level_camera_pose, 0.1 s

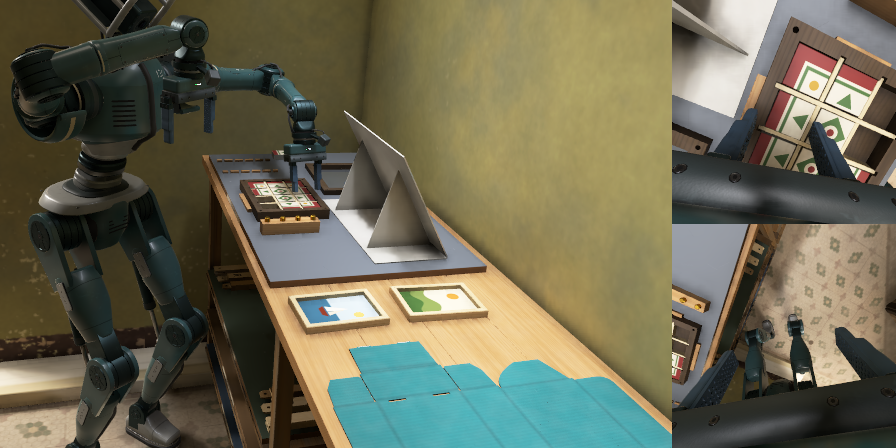R -280 414 1446, 0 100 0, -54 0 -84, 110. L -29 657 1839, 11 97 -20, -88 0 -48, 59. Base. Camera 1590, 3 38 92, 100 -8 0
R430604612500600500446500416110 L493664710511597480412500452059 B500500500

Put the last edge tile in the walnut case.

L490664723512598484421500438059
